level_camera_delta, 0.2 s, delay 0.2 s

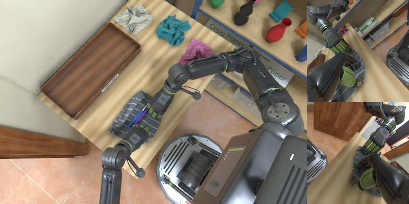R 45 918 197, -3 100 -3, -60 -4 -80, 31, tips 16 24 124, 21 70 126, 4 70 126, -13 71 122, -27 73 109. L -42 918 68, 2 100 2, -65 3 -76, 32, tips 15 -23 124, 21 -71 125, 4 -70 125, -13 -71 122, -28 -74 110. Base. Camera 933, 1 97 25, 100 -1 0

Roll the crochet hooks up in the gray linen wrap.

R499504499500500500481t501514497i500491498m500496499r500492500l500492500 L501502502501501499482t501485497i500507499m500504499r500506500l500506500 B500500500
